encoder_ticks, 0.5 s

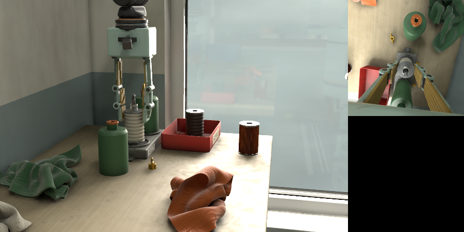R joints -70 52 96 1 32 70, 312 776 123, -1 0 -100, 1 100 0, 57. Torso joints 269. Base. Camera -934 375 436, 95 22 -24, 22 -98 0
1252,2644,3141,2054,2411,2845,57,269,0,0,2048

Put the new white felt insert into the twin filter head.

1253,2652,3142,2056,2399,2844,52,269,0,0,2048
